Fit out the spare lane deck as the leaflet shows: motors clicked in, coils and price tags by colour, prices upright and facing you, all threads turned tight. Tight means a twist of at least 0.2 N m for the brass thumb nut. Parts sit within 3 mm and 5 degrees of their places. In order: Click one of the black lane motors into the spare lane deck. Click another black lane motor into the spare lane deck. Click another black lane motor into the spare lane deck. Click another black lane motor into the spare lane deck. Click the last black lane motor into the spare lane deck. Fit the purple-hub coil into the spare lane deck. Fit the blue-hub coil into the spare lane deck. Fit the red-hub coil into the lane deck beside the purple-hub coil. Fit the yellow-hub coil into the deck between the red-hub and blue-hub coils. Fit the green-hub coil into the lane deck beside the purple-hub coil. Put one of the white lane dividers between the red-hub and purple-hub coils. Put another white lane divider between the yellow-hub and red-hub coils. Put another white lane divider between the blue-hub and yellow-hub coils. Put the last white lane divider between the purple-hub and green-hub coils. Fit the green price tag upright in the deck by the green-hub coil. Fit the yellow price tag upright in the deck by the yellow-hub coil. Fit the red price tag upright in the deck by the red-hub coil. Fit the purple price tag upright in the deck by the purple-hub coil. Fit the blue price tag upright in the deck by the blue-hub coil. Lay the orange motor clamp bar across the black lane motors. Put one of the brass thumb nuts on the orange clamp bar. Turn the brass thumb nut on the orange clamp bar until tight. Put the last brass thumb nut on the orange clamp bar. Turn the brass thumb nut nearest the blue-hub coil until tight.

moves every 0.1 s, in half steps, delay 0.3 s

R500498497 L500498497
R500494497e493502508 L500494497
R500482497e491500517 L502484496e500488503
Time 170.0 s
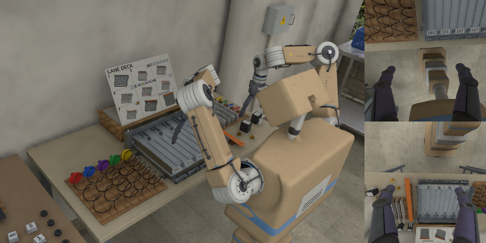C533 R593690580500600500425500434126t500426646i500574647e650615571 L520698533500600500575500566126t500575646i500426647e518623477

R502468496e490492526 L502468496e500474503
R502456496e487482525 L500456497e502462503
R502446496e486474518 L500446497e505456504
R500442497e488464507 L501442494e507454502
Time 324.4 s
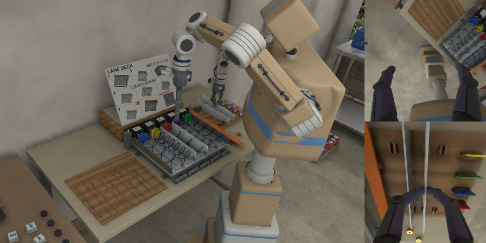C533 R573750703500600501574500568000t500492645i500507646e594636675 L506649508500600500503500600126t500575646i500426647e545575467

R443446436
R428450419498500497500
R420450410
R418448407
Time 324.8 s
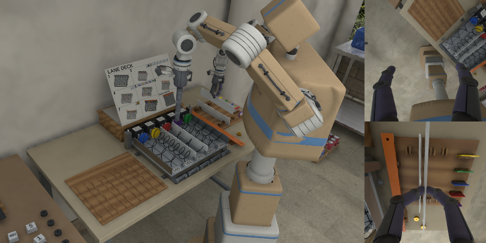C533 R566738696499600501574500568000t500492645i500507646e601629676 L506649507500600500503500600126t500575646i500426647e545575467

R421448404499500498500
R421450402
R423462400499500498500
R423474397498500497500e404502478
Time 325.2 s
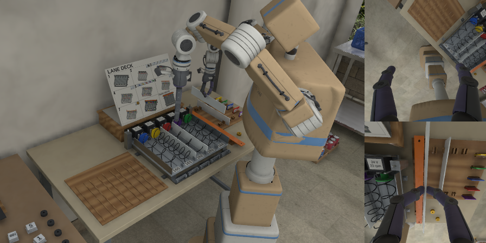C533 R549729677501600500574499568000t500492645i500507646e594629675 L506649508500600500503500600126t500575646i500426647e545575467

R425488393
R426496391
R431506384499500498500
R435508383
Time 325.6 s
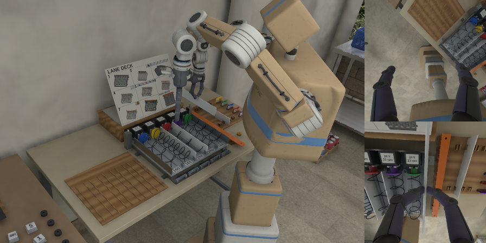C533 R530723654502600499574499568000t500492645i500507646e577630671 L506649508500600500503500600126t500575646i500426647e545575467

R438510384497500500500
R440510380497500500500e405512419
R444510382e412504412
R441508378
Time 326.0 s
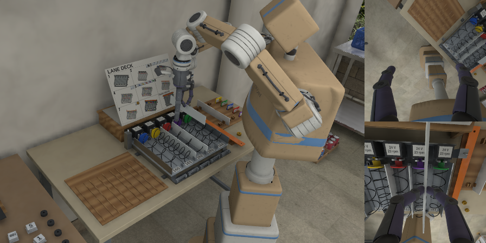C533 R518725634504600499573498568000t500492645i500507646e557633660 L506649508500600500503500600126t500575646i500426647e545575467

R448510381499500498500
R450510377e432504383
R455508386
R460510399
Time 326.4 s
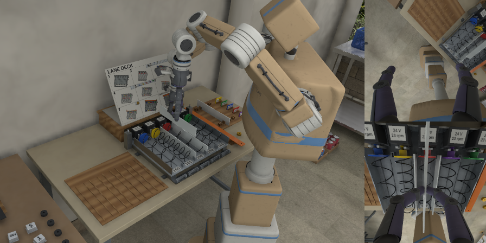C533 R506728609505600498574498568000t500492645i500507646e540635640 L506649507500600500503500600126t500575646i500426647e545575467

R473526425498500501500
R485542454
R497550482
R502548496
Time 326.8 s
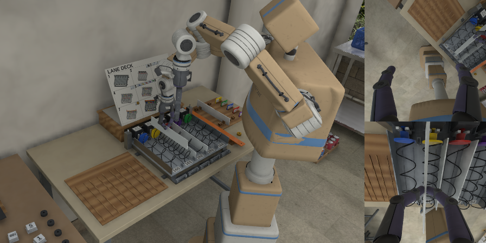C533 R497732589506600497574498568000t500492645i500507646e532637619 L506649507500600500503500600126t500575646i500426647e545575467

R503532500
R503510500
hold
hold
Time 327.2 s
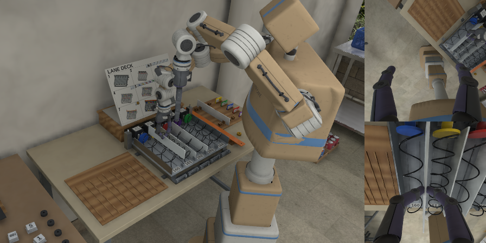C533 R496742586505600497574498568000t500492645i500507646e532643613 L506649507500600500503500600126t500575646i500426647e545575467

hold
hold
R506496501
R507496502
hold
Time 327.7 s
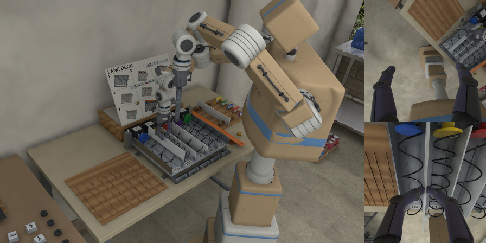C533 R496742587505600497573498568000t500492645i500507646e532644613 L506649507500600500503500600126t500575646i500426647e545575467

hold
hold
R504500499
R506506501
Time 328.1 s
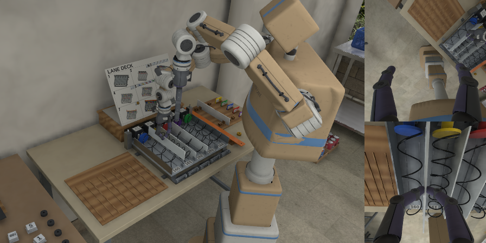C533 R496742587505600497574498568000t500492645i500507646e532643614 L506649507500600500503500600126t500575646i500426647e545575467

R505514504496500495500
R505520504492500493500
R505514504494500495500
R507504502
R508498504499500498500
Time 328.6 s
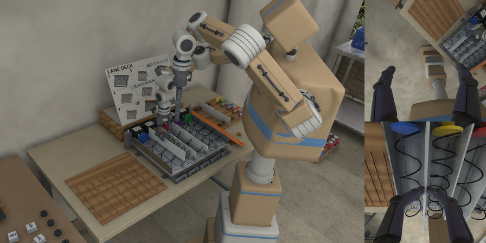C533 R496745587508600494574498568000t500492645i500507646e532646612 L506649507500600500503500600126t500575646i500426647e545575467

R508500504498500497500
R507506502500500500500
R502512499502500503500
R501512502505500506500
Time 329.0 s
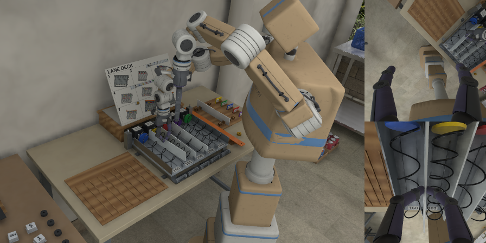C533 R497747588510599493573498568000t500492645i500507646e532647612 L506649507500600500503500600126t500575646i500426647e545575467

R500506503509500508500
R500502503508500507500
R499500498506500505500
R498500497
